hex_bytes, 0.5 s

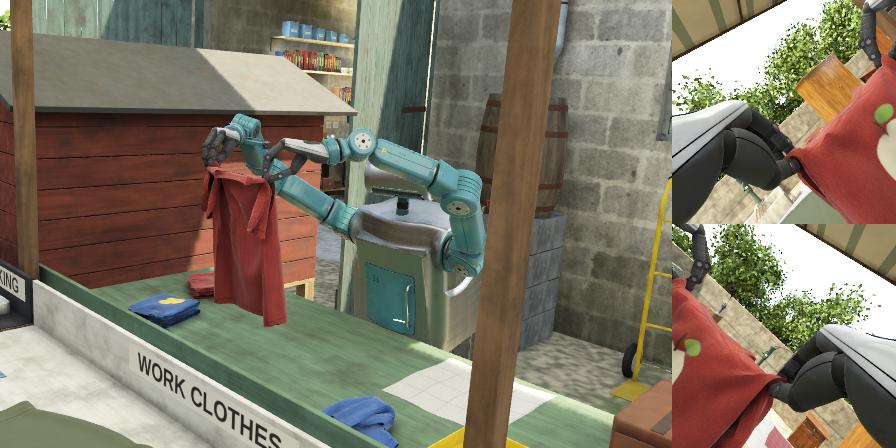R -299 226 1723, -22 76 -61, -26 -65 -72, 0, tips 15 42 123, 17 57 126, 3 52 124. L -137 225 1554, -62 76 -19, 73 65 22, 0, tips 16 -42 122, 22 -57 125, 5 -56 124. Base. Camera 718, 1 20 98, 100 -6 0

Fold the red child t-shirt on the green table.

7EE8DBA517D377687FFFF8008008008008008008008008006497C19D6817786773FFF800800800800800800800800800800800800
